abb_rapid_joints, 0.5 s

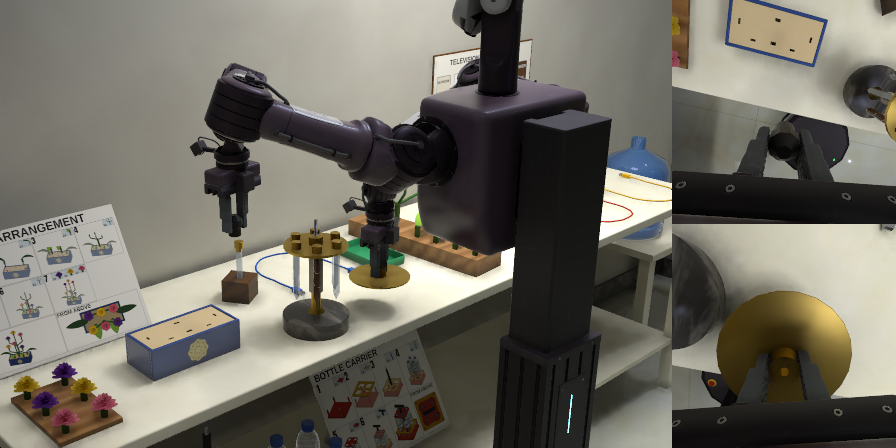R joints 96 19 -125 95 -56 3 144, 459 -88 101, 0 0 -100, 34 -94 0, 29. L joints 144 64 -138 114 -84 21 142, 421 343 329, 0 0 -100, 19 -98 0, 31. Torso joints 761. Base. Camera -1034 1297 967, 72 -60 -35, -64 -77 0
T_ROB_R: MoveAbsJ [96.5,19.3,-125.3,94.5,-56.5,3.5,144.4], vmax, fine, tool0;
T_ROB_R: g_MoveTo 29.3;
T_ROB_L: MoveAbsJ [144.4,63.6,-138.2,113.7,-84.0,20.5,142.5], vmax, fine, tool0;
T_ROB_L: g_MoveTo 30.5;
Set_torso [760.7];
Set_base [0.0,0.0,0.0];

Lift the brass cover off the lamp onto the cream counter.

T_ROB_R: MoveAbsJ [83.8,18.0,-122.7,84.7,-54.8,-3.2,137.6], vmax, fine, tool0;
T_ROB_R: g_MoveTo 19.3;
T_ROB_L: MoveAbsJ [144.7,63.6,-138.2,113.7,-84.1,20.7,142.4], vmax, fine, tool0;
T_ROB_L: g_MoveTo 20.7;
Set_torso [759.0];
